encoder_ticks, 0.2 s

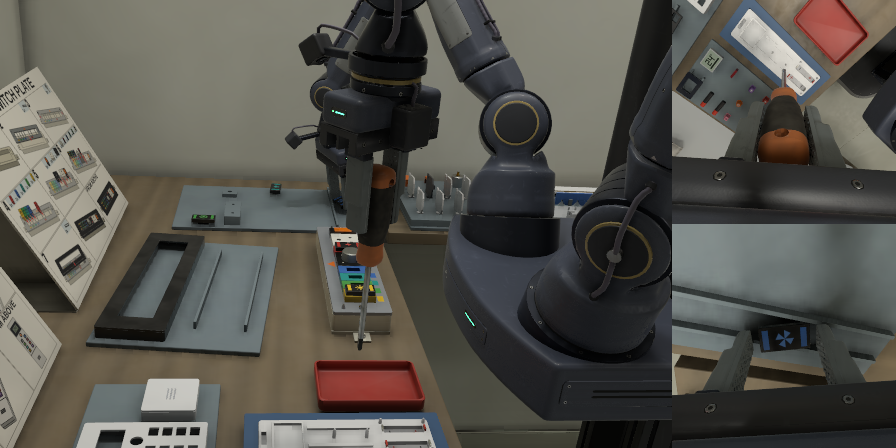R joints 17 28 -28 112 -21 36 137, 298 -457 31, -17 -7 -98, 33 -94 1, 54. L joints -41 1 -35 106 -20 76 -41, 364 251 281, 0 0 -100, -79 -61 1, 33. Torso joints 508. Base. Camera 481 869 529, -12 -91 -38, -99 10 7
2246,2367,1732,3323,1812,2453,3610,54,1580,2062,1650,3250,1826,2918,1581,33,508,0,0,2048

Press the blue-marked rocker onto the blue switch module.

2247,2368,1732,3321,1813,2455,3609,16,1580,2062,1651,3250,1826,2918,1581,0,508,0,0,2048
